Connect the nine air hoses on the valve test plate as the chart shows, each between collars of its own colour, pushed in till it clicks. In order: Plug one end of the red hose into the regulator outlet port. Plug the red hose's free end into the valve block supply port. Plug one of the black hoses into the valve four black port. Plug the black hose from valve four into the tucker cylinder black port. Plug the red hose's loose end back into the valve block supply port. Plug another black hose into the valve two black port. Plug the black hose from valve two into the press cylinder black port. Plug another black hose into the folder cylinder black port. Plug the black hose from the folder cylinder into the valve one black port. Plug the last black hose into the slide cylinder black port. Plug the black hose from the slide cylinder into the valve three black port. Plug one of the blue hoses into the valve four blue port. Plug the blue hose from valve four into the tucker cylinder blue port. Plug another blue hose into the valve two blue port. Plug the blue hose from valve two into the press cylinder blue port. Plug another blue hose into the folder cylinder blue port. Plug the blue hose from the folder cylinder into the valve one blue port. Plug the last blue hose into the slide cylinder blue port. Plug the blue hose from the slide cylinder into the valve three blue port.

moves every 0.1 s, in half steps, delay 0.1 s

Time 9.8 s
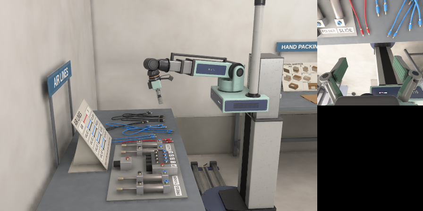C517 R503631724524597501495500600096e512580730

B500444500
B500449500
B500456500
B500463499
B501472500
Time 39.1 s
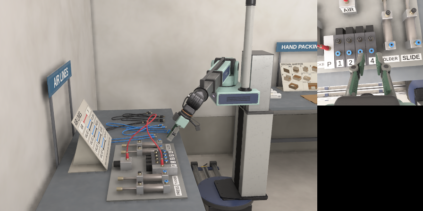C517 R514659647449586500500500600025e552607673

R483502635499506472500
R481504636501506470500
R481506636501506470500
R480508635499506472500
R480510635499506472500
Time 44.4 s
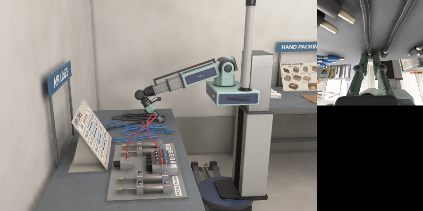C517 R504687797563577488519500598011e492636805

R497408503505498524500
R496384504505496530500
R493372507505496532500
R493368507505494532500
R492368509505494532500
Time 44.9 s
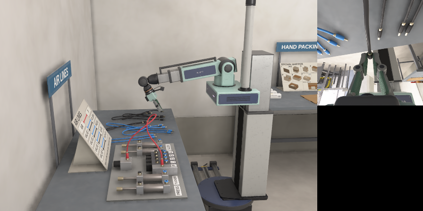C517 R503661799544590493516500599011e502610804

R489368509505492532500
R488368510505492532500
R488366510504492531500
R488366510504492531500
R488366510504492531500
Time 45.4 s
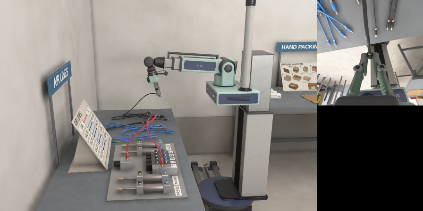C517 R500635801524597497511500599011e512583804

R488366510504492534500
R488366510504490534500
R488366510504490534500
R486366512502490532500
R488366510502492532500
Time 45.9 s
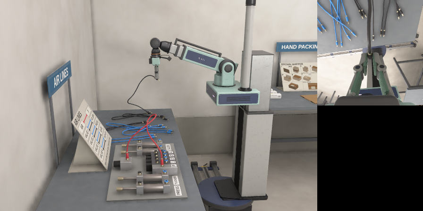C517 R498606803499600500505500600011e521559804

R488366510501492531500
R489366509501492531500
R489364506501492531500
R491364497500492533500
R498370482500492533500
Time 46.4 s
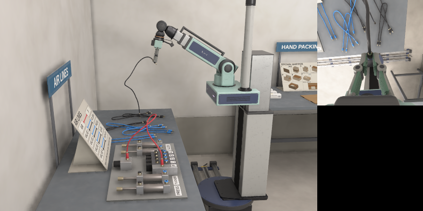C517 R496577805476597500499500600011e530536805

R511390450499492530500
R526414420499494524500
R539446394499496518500
R546470381498498514500
R550488377499498510500
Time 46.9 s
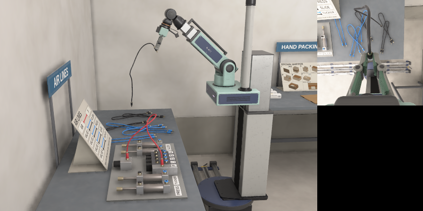C517 R501560788460592499495499600011e542525793

R551498375497498509500
R551504375499498507500
R551510375499500507500
R551520375
R552530378499500504500
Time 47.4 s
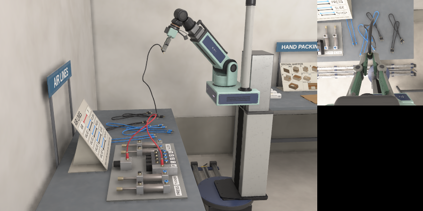C517 R513561762455589499495499600011e554528772

R550542382
R546556387497498503500
R527576402
R506596415
R488606425499500499500
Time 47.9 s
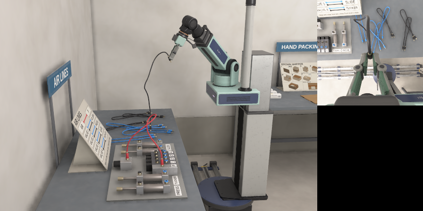C517 R520576738453588498495499600011e562539755

R481610427
R478608424
R478606421499500499500
R476602417
R476598412500502497500
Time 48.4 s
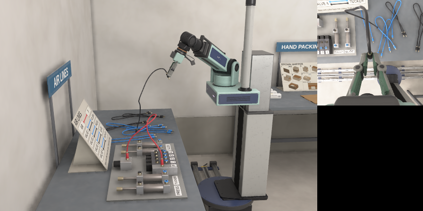C517 R516599721453588498495500600011e558557741

R476594409
R476592406499502499500
R482592406499502501500
R487592406499500504500
R493592405499500510500
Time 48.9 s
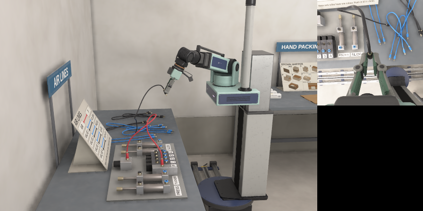C517 R512617703453588499497499600011e553572723

R497592404499498513500
R501588402499498516500
R503582398498498517500
R504576394498498520500
R507572391498498520500
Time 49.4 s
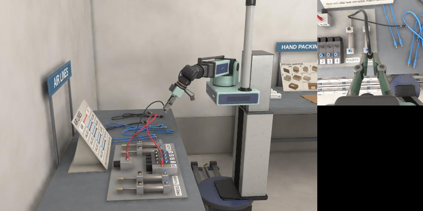C517 R512635682443582498496500600011e557590705

R508572389499498521500
R508572389499498521500
R504574391499498521500
R497574393498498520500
R484578397498498520500
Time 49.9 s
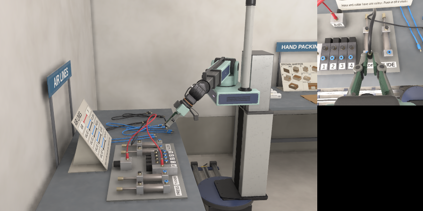C517 R513653656430571497495500600011e562608683

R470578406498498517500
R453576425499498516500
R439566445
R437550468500500506500
R446534485
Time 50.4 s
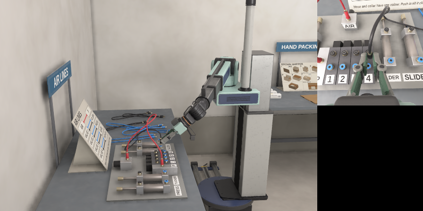C517 R502667642424565496495500600011e556625668

R466518495499500501500
hold
hold
R500500500
hold
hold
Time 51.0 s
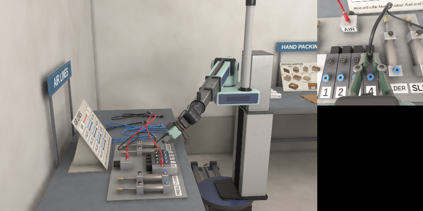C517 R499669642424565496494500600011e552627667

hold
hold
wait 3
R501504499500500503500
R501510499
R501514499
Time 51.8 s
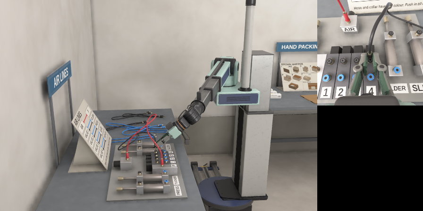C517 R499669642424564496494500600011e553628667

R501514499
R500514500
R500512500
R500512500
hold
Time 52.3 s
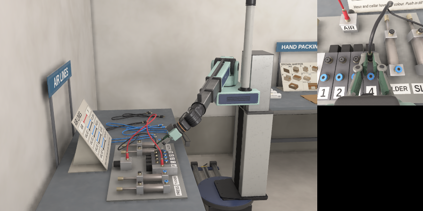C517 R500672642423564496494500600011e553630667

hold
R499514499
R500520500
R500524500
R500526500
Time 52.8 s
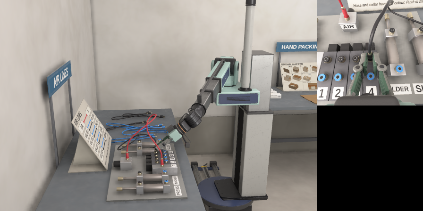C517 R500673642422563496494500600011e554632667

R499528499
R499526499
hold
hold
R499508499
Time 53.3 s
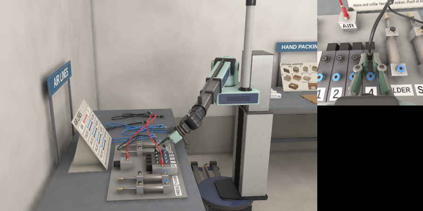C517 R500674642422562495494500600011e554633667

R499498499
R499496499
hold
R500496500
hold
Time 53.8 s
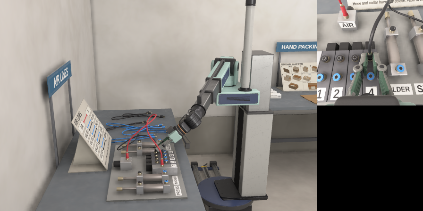C517 R499674642423564496495500600011e553632667

hold
R500498500
R500502500500500503514
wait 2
R500500500500500500500
hold
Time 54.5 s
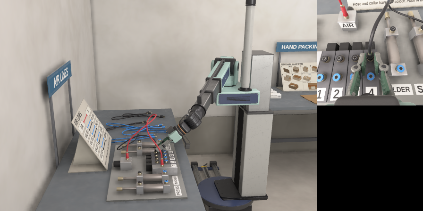C517 R499674642423563496495500600026e553632667

hold
R503498500
R520484502500498497500
R541466509
R555448527501492487500
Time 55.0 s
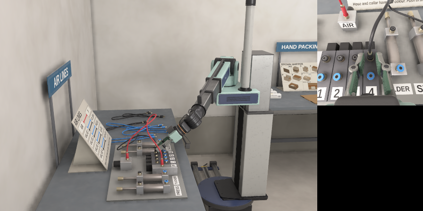C517 R501673642423564496494500600026e555630667

R557442545502484477500
R543448560503478467500
R527460567505476463500
R510472568506476462500
R502480568509474462540
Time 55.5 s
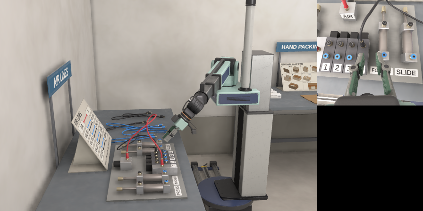C517 R510662653438577488482500598026e555613683

R496486568512474461540
R494490568512474461540
R491496568513474463540
R489498567513474463540
R488500568515474464529
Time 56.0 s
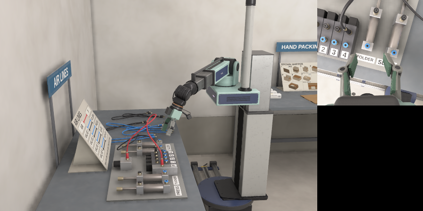C517 R509660667464592486463500593073e542605697

R488502568517474464500
R487502570519474465500
R485502568519474465500
R485502568520476467500
R487502570523476467500
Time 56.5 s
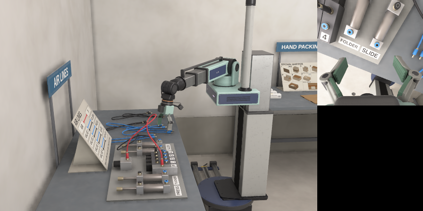C517 R506660682491599494446500584096e526602705

R487504570525476468500
R487504573526474470500
R485506574527474471500
R485506574527474471500
R487508573529476472500
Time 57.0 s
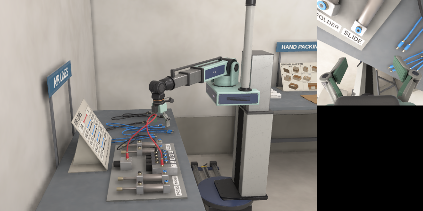C517 R503661697513598513431500572096e512604708

R488510574530476474500
R491512571529478475500
R493514565526480478500
R499518554521484484500
R504522542515490490500
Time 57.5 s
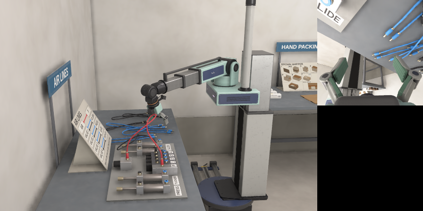C517 R501664714527589537419501559096e504611709

R506518528510494495500
R503510514
hold
hold
hold
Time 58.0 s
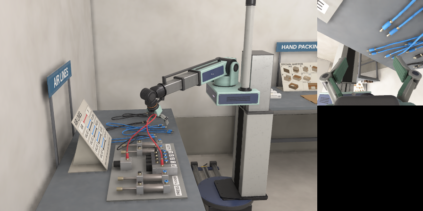C517 R502666717528587541418500557096e505614710

R482500499500492500460
R462502497500484500460
R433510495503472497460
R413518493507464496460
R404524492511460494460
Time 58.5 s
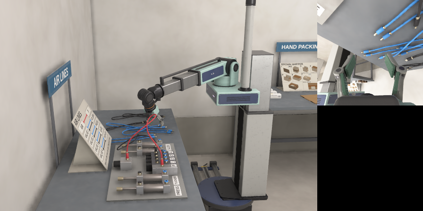C517 R493667716523586546411500545055e498615707

R399528490515458495469
R401528492518458495500
R402530493518460495500
R414528495521468495500
R429528499525478496500
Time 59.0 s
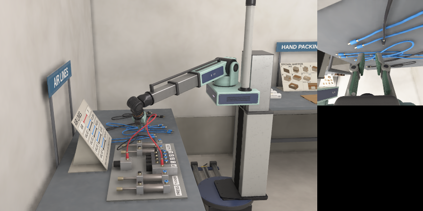C517 R472673715511578561402501518024e484625696

R453532506521486498500
R475532512517494499500
R492524512
R497514509
hold
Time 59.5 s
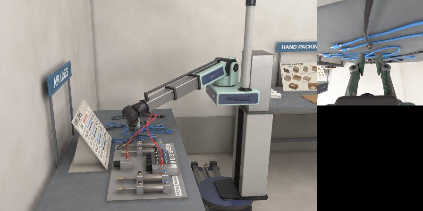C517 R466679716508571570401500512024e480634692

R500500500
hold
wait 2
R505504532492496500500
R509510563482494502500
R512518577479494502500
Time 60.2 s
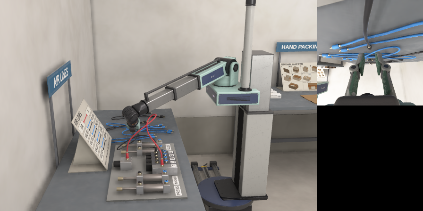C517 R466679718508572569401500511024e481633698

R509526566480494501500
R505522538487496502500
hold
hold
R500502500
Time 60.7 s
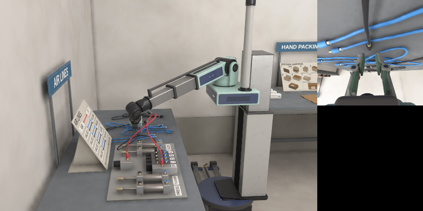C517 R467683729505579560400500508024e484632709

hold
hold
R498500496500500500503
R497502492500502500503
R495512490500502500503
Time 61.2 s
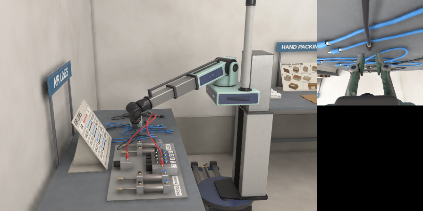C517 R467683729505579560400500508028e484633709

R497524492500500500495
R498526496
R500520497
R500510497
hold
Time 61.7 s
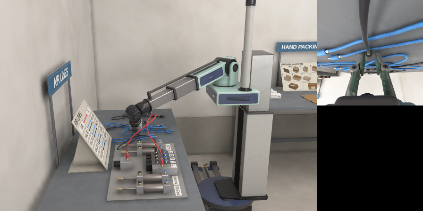C517 R467688727505579561400500508023e484636708

R500502500
R500500500500500500477
hold
R500500500
hold
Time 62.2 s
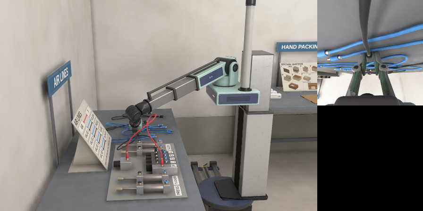C517 R467688727505579561400500508012e484637708

hold
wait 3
R501474499500502500500
R504444496499502499500
R512410481494506500500
R524394465490510502500
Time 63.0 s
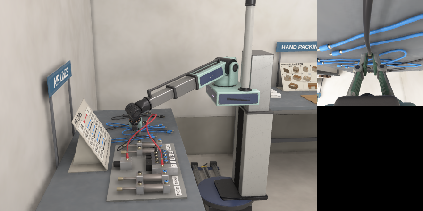C517 R467680726506580560400500509012e484630707

R539394444484516502500
R552406428480522503500
R563420413475526504500
R571432405473528505500
R573442399472530506500
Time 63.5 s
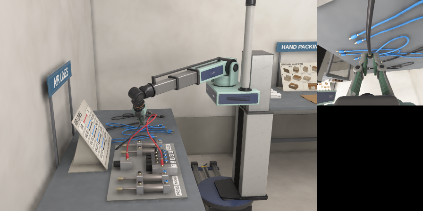C517 R478660711511588546403500525012e491608701

R575452395472530509500
R575460392471532511500
R575466389469532512500
R574474386471534514500
R573478385471534514500
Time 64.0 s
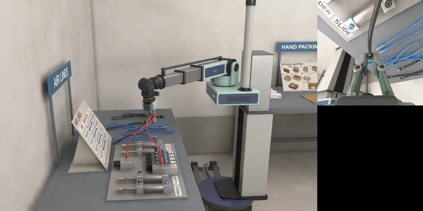C517 R494651688511597524411499546012e505596693

R570484382471534516500
R567488379472532518500
R563492378474534519500
R560496375475534521500
R557498375475534523500
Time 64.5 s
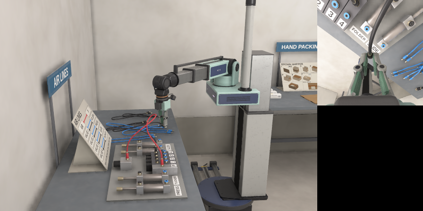C517 R509649663502600503426499567012e523592681

R556500374475532523500
R551502373477532525500
R547504371478532526500
R541506369481534526500
R537506367482534527500
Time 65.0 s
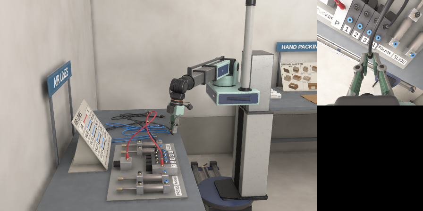C517 R520649635482598489445499583012e542594664

R529508368482532527500
R520508368484532529500
R507510367487532529500
R495510366488534530500
R478512366491534530500
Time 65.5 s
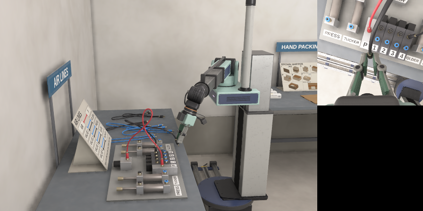C517 R524651607459590486467500594012e555599638

R462512371492534529500
R443516380494532527500
R426518392494532527500
R408524414497528527500
R393526438498526526500
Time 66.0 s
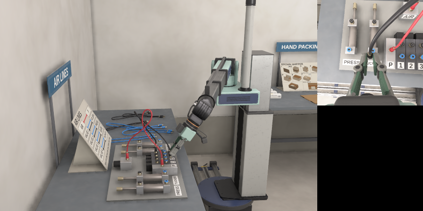C517 R511655582439579495491500600012e553608609

R383534478499520521500
R380540513498514517500
R391546537499508513500
R407548544
R429548535
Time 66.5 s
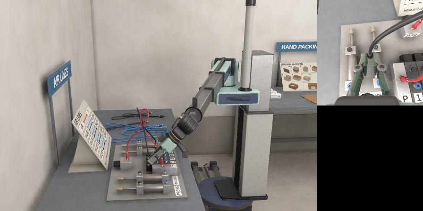C517 R486664584430571501501500600012e536620605

R450540521
R471526511
R487512502501500501500
R497504500
hold
